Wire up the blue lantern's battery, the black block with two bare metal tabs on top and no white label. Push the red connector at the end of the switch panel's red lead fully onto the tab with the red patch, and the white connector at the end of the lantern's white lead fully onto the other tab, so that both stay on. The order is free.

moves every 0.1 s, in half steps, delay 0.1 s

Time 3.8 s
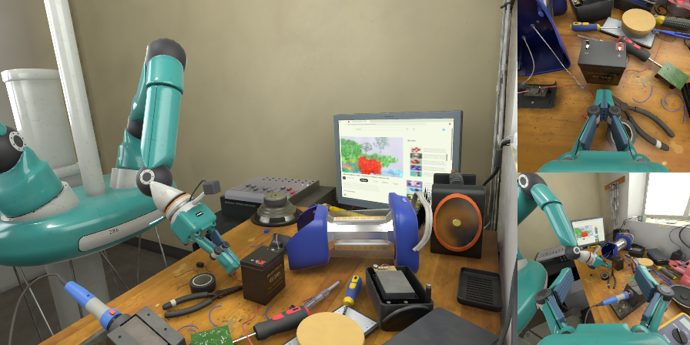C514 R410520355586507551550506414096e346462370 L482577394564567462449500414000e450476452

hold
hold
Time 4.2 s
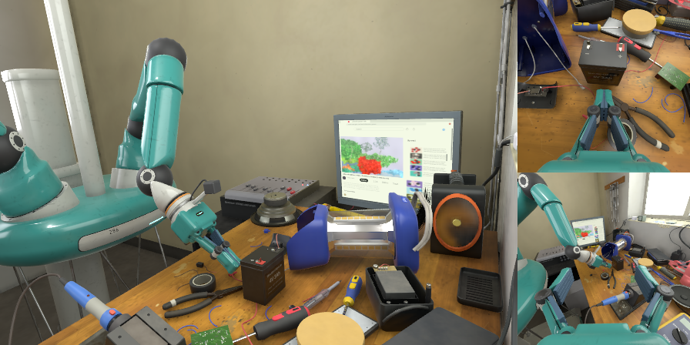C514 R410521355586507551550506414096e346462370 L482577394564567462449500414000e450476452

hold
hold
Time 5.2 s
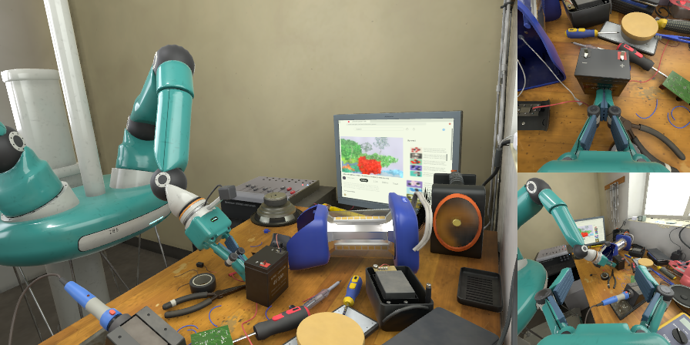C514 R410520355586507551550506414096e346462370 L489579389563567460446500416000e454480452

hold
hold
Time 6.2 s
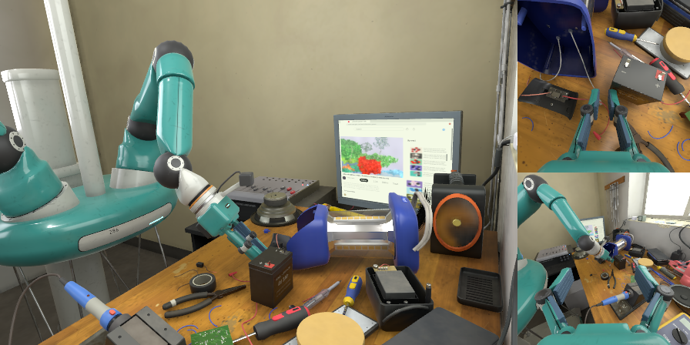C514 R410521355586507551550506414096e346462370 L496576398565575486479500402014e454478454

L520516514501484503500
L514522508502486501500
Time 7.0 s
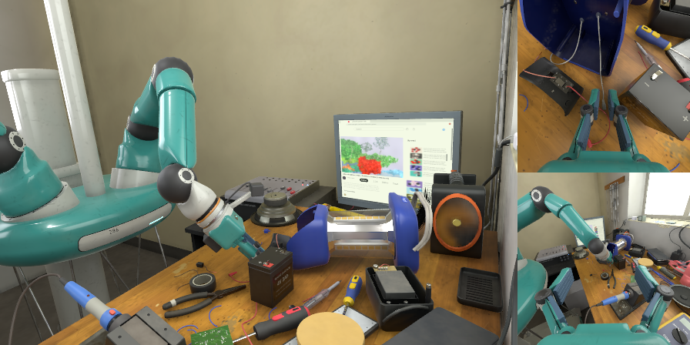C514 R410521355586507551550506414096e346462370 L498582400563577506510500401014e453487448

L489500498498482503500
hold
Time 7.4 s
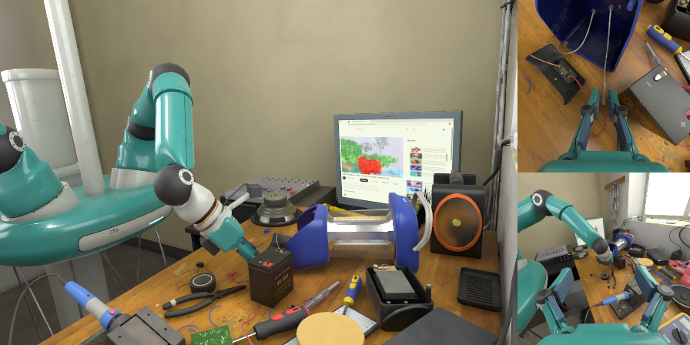C514 R410520355586507551550506414096e346462370 L496582400560579515525500403014e452490446

L500502500
L501508498
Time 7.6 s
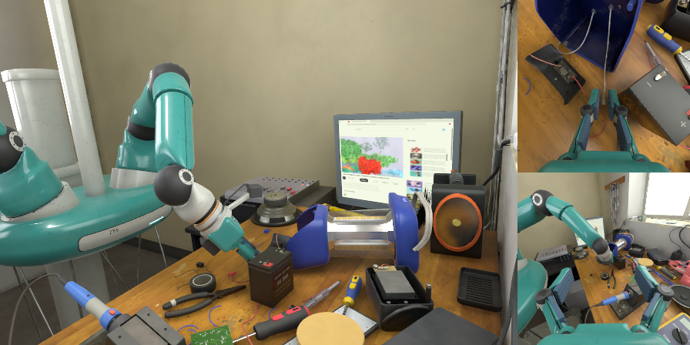C514 R410521355586507551550506414096e346462370 L496582400560579515525500403014e452490446

L502510501
L500510500
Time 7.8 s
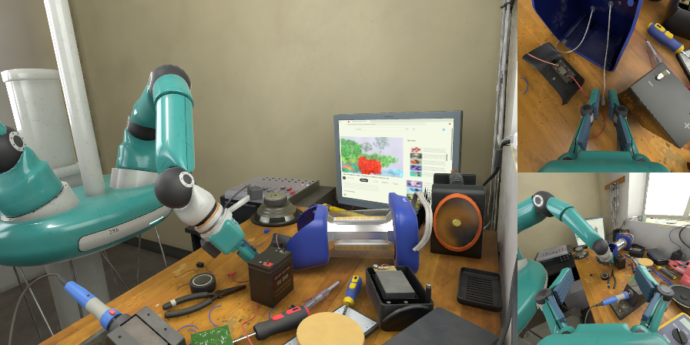C514 R410521355586507551550506414096e346462370 L496584399560579515524500403014e452491446

hold
hold
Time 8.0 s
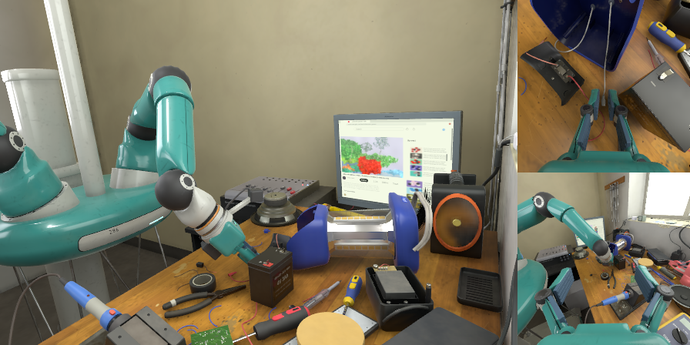C514 R410520355586507551550506414096e346462370 L496584400560579515525500403014e452492445

L498502499502500501500
L500502500502500501493
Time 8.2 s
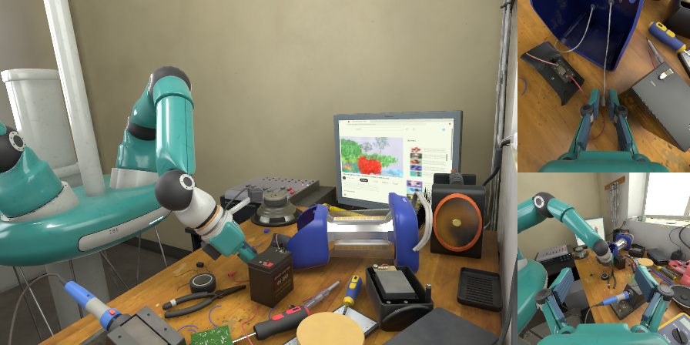C514 R410520355586507551550506414096e346462370 L496584400560579515525500403014e452492445

hold
hold
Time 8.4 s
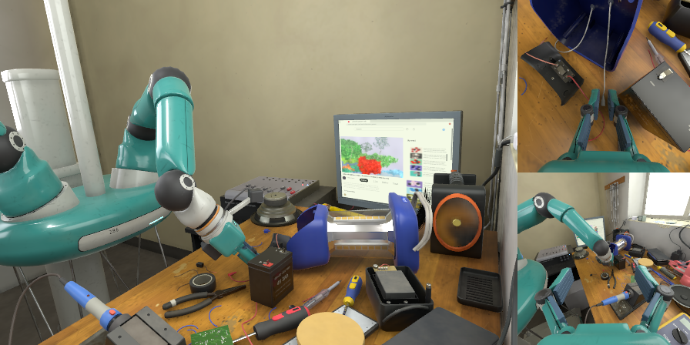C514 R410521355586507551550506414096e346462370 L496584399560579516525500403014e452492445

hold
L499502502500500500497
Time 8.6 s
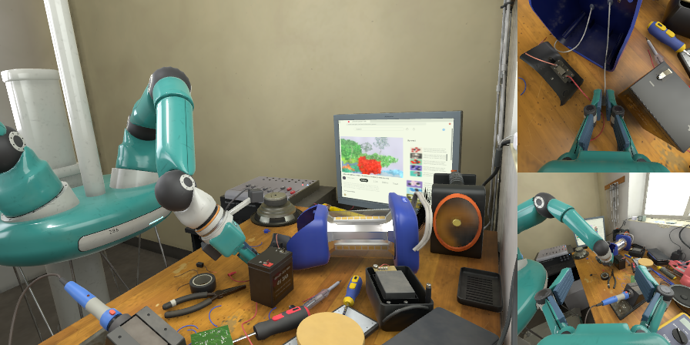C514 R410521355586507551550506414096e346462370 L496584399560579515525500403006e452492445

hold
hold
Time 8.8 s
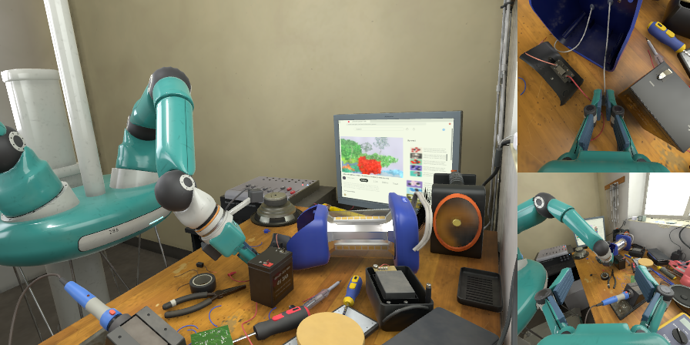C514 R410521355586507551550506414096e346462370 L496584399560579515525500403006e452492445

hold
L505482503500512504500
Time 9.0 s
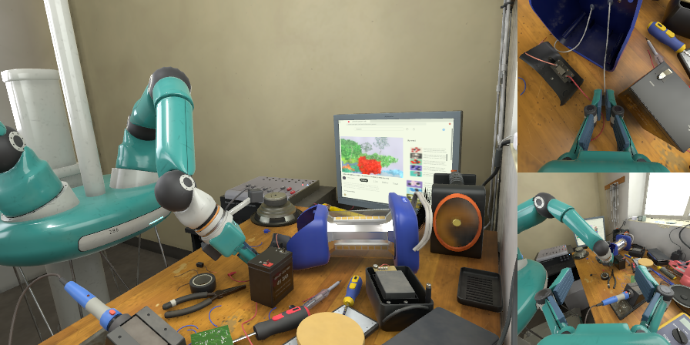C514 R410520355586507551550506414096e346462370 L496584399560579515525500403006e452492445

L511460504499522509500
L513448505499528506500
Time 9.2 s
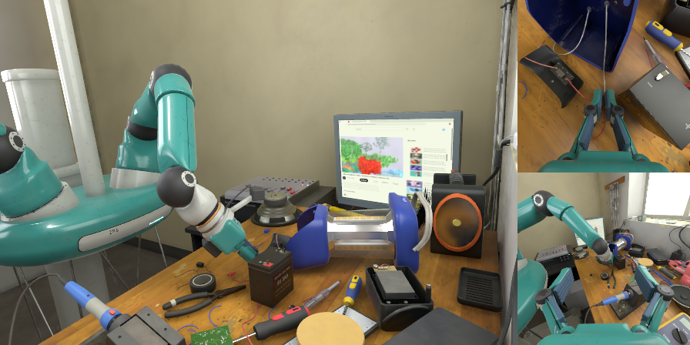C514 R410521354586507551550506414096e346462370 L497582399559580512519501402006e452491446

L507450504500530504500
L503450502501534503500
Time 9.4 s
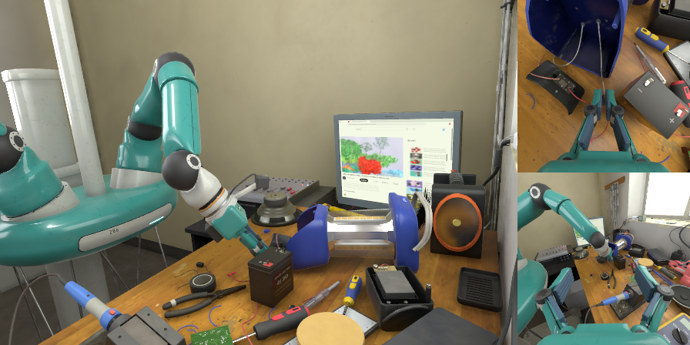C514 R410520355586507551550506414096e346462370 L498577400558581505508500400006e454484450

L501450503501536503500
L499452502501534503500
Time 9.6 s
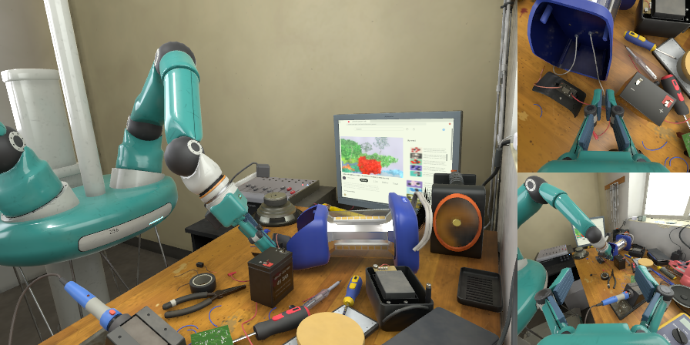C514 R410521355586507551550506414096e346462370 L499572400558582498495501400006e455478454

L498456499499534502500
L497466489502534504500
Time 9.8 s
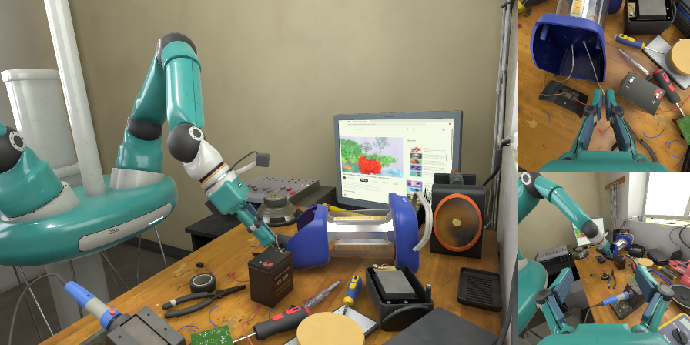C514 R410520355586507551550506414096e346462370 L499568400556582492485501401006e455473458

L495476481505534507500
L493488473506532510500
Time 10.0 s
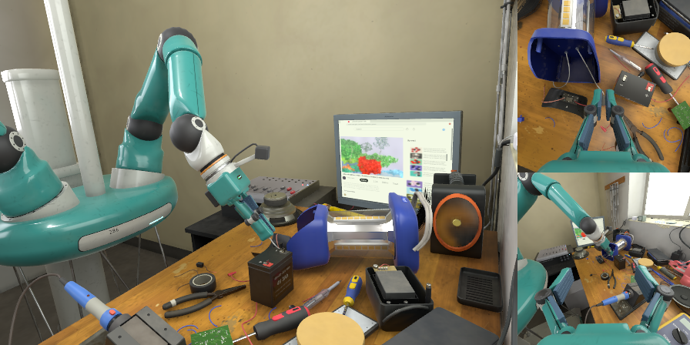C514 R410520355586507551550506414096e346462370 L498563399553583484469502405006e456469462

L492496470505532512500
L493500468503534511500
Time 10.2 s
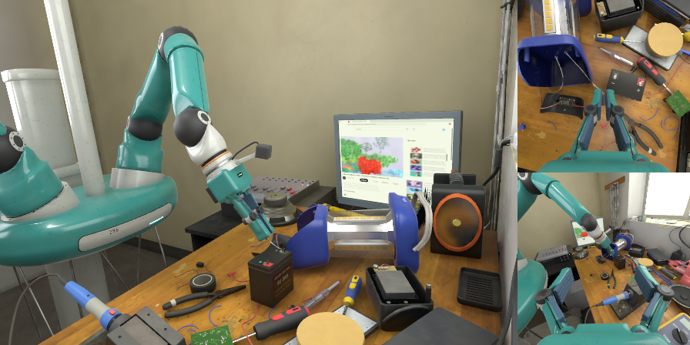C514 R410521355586507551550506414096e346462370 L497563395547586480458502409006e456468463

L494500471501532510500
L494498483500520507500
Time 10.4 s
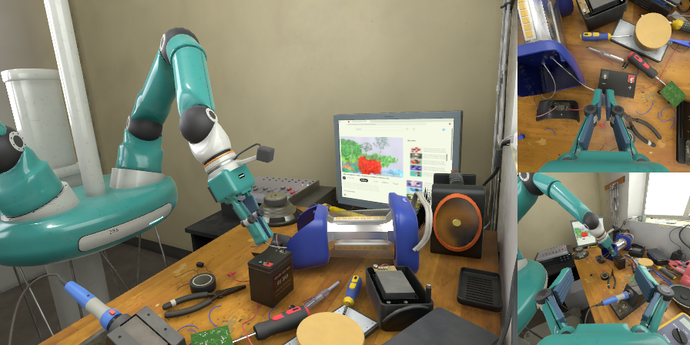C514 R410521355586507551550506414096e346462370 L497563393543587476449501414006e457469463

hold
hold
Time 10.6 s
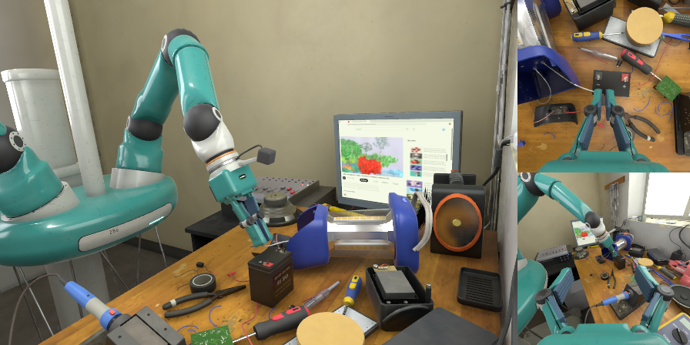C514 R410521355586507551550506414096e346462370 L496563391538589473442500418006e458470463

L500498500
hold
